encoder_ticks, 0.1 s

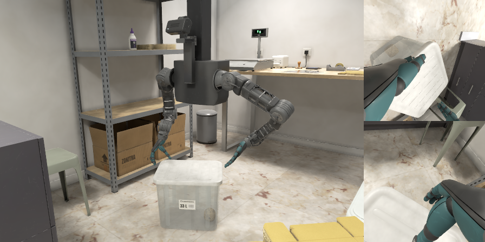R joints -31 17 -30 129 -18 -89 95, 238 -130 412, -10 38 -92, 50 -78 -38, 95, tips 15 -9 124, 21 100 126, 4 102 126, -12 103 122. L joints 0 68 -122 112 73 74 99, 10 199 486, 60 -79 16, -37 -9 92, 29, tips 55 -104 74, 27 -143 96, 4 -153 102, -17 -145 97. Torso joints 44. Base. Camera 1520 1027 1101, -77 -59 -24, -61 79 -2
1693,2241,1705,3518,1847,1039,3126,95,15,-9,124,21,100,126,4,102,126,-12,103,122,2049,2818,658,3326,2877,2891,3179,29,55,-104,74,27,-143,96,4,-153,102,-17,-145,97,44,0,0,2048

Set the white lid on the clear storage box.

1664,2264,1752,3552,1951,1078,3097,96,15,-9,124,21,101,125,4,102,126,-12,102,122,2047,2823,667,3361,2921,2860,3131,29,55,-104,74,27,-143,96,4,-154,102,-18,-145,98,44,0,0,2048
